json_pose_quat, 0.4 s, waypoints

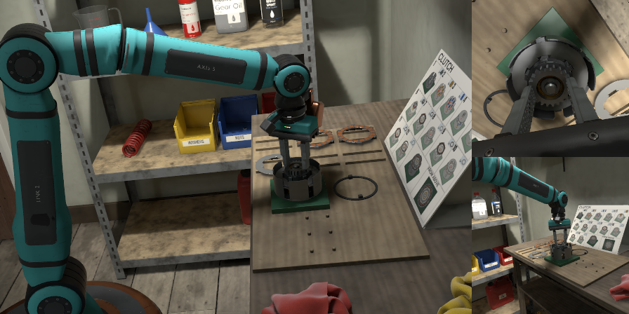R 700 -1 113, 0 0 -100, -72 69 0, 41. Camera 402 -1146 793, 12 87 -48, 97 -20 -13
{"arm": {"position": [0.700, -0.001, 0.113], "rotation": [0.002, 0.393, -0.919, -0.001], "gripper": 0.041}}

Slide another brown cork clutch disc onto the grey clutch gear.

{"arm": {"position": [0.734, 0.031, 0.118], "rotation": [0.003, 0.419, -0.908, -0.001]}}
